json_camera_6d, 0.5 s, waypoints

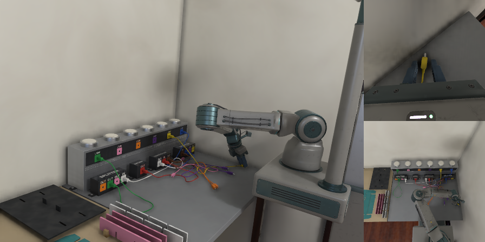R 328 228 1623, 38 84 39, 38 24 -89, 30. Camera 573, 8 -97 -22
{"arm": {"position": [0.328, 0.228, 1.623], "rotation": [0.840, -0.491, 0.232, 0.384, 0.236, -0.893], "gripper": 0.030}}

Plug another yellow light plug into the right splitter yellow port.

{"arm": {"position": [0.328, 0.234, 1.625], "rotation": [0.841, -0.489, 0.233, 0.385, 0.236, -0.892], "gripper": 0.000}}
